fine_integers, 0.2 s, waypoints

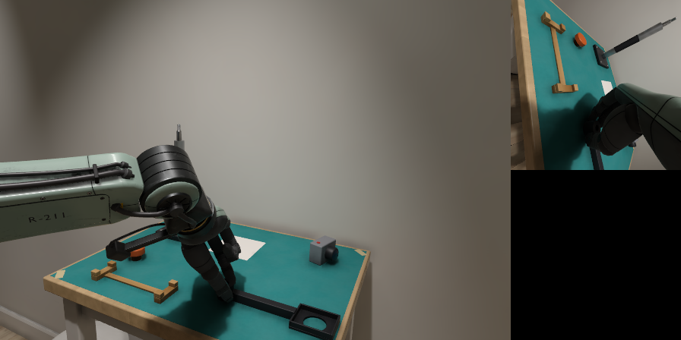R 489 -185 25, 24 -34 -91, 82 58 0, 21, tips 19 37 149, 31 77 150, 8 77 150, -14 49 78. Camera 36 -457 347, 88 42 -22, 44 -90 3
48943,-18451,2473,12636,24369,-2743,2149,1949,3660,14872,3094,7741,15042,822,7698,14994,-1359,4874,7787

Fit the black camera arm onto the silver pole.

48797,-18419,2309,12624,24415,-2811,561,2252,6487,13897,2892,6192,14538,718,6384,14427,-1359,4872,7450
